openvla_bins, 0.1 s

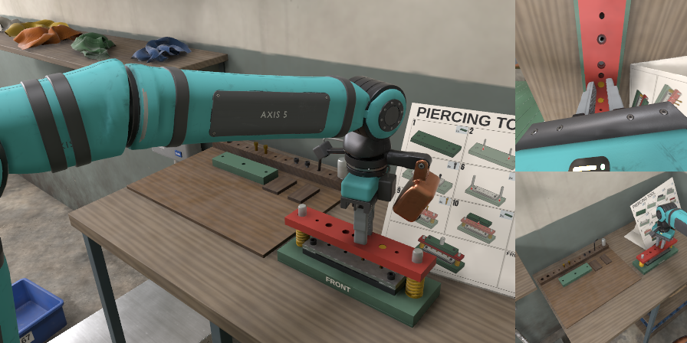R 181 104 809, 6 89 45, 48 -42 77, 20. Base. Camera 572, -6 -89 -45

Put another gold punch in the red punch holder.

125 119 133 128 128 128 47 128 128 128
